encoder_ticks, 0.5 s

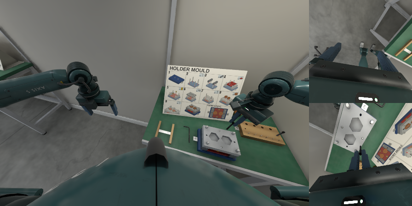R joints 88 81 -94 123 85 -85 -74, 355 -349 161, 1 -1 -100, 90 44 0, 9. L joints 80 60 -85 117 -96 89 -123, 400 248 161, 0 0 -100, 0 -100 0, 110. Torso joints 427. Base. Camera 108 1 554, 67 1 -74, 1 -100 0
3044,2969,977,3444,3020,1085,1205,9,2958,2732,1085,3381,957,3065,647,110,427,0,0,2048

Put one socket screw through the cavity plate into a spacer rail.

3058,2840,927,3548,2992,1101,1097,0,2958,2732,1085,3381,956,3064,647,110,427,0,0,2048
